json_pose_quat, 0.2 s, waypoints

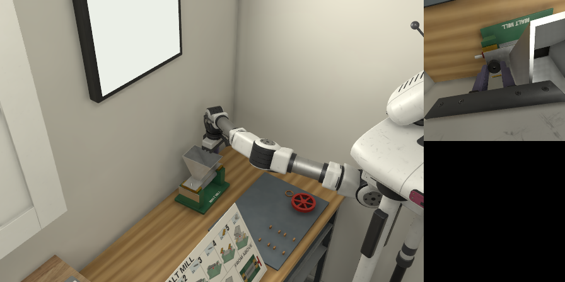R 897 118 141, -1 3 -100, -30 95 3, 26. Base. Camera -269 1091 1432, 61 -50 -62, -63 -78 1
{"arm": {"position": [0.897, 0.118, 0.141], "rotation": [0.001, 0.150, -0.989, -0.016], "gripper": 0.026}, "base": [0.000, 0.000, 0.000]}

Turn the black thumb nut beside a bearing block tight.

{"arm": {"position": [0.896, 0.117, 0.141], "rotation": [0.007, -0.102, -0.995, -0.018], "gripper": 0.000}}
